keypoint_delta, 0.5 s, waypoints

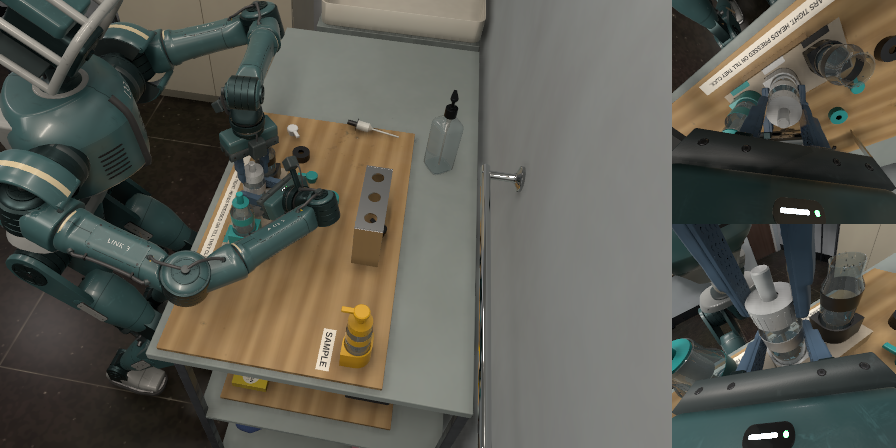R -154 901 833, -75 35 56, 60 1 80, 48. L -152 847 832, -1 100 0, 82 1 57, 44. Base. Camera 1004, 3 78 63, 100 -3 0

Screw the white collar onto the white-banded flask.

R501500500503500504489500489 L500500499493500497508501508 B500500500
